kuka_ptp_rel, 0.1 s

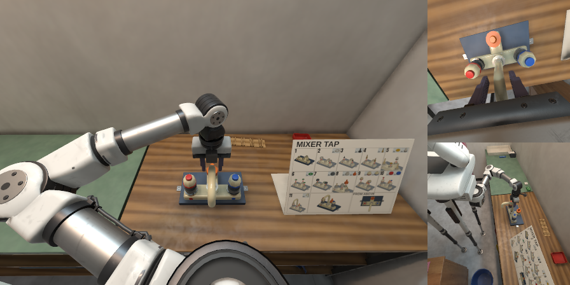R joints -82 98 76 132 75 95 116, 571 86 1006, 0 0 -100, 21 -98 0, 44. Torso joints 652. Base. Head 11 45. Camera 250 16 1446, 70 14 -70, 20 -98 0

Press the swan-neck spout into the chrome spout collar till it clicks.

PTP_REL {A1 0.24, A2 1.13, A3 -2.26, A4 -1.27, A5 -2.23, A6 1.27, A7 0.28}
GRIP(60.2)
